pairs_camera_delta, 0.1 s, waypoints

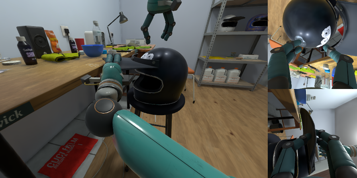R -64 -101 374, -4 -66 75, 0 -75 -66, 0, tips 0 -11 144, 12 6 146, -12 4 145. L 93 -208 419, 6 65 76, -91 35 -22, 59, tips 0 39 145, 12 -38 146, -12 -38 147. Camera 107, 0 -90 -44

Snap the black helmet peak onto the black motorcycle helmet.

R: position x=+6 y=+2 z=+5 rotation rx=-0.5 ry=+0.0 rz=+1.2 thumb thumb_x=+0 thumb_y=+29 thumb_z=-17 index index_x=+0 index_y=-23 index_z=-13 middle middle_x=+0 middle_y=-21 middle_z=-13 | L: position x=+0 y=+0 z=+0 rotation rx=-0.6 ry=-0.2 rz=+0.1 grip=-1 thumb thumb_x=+0 thumb_y=-1 thumb_z=+0 index index_x=+0 index_y=+0 index_z=+0 middle middle_x=+0 middle_y=+0 middle_z=+0
